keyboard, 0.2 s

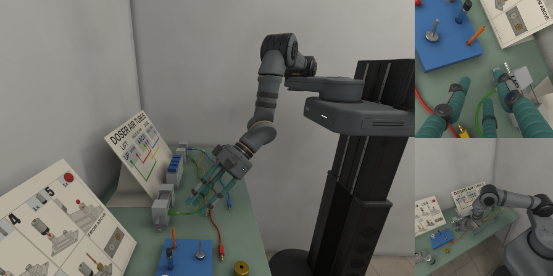R -29 387 496, -66 69 -29, -64 -72 -27, 42. Base. Camera 477, 0 34 94, 100 -1 0

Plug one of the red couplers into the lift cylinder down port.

> d18 s8 q8 j1
